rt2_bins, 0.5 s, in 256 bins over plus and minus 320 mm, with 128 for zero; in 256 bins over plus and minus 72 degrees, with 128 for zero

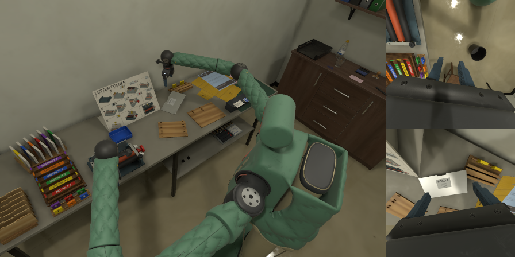R 926 -487 999, 1 -13 -99, 21 -97 13, 102. L 611 406 1104, -1 0 -100, -85 53 1, 36. Base. Camera 107 756 2052, 29 -63 -72, -86 -50 9

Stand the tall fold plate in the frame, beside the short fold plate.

0 133 115 87 128 127 124 18 128 128 128 128 128 128 171 128 128 128
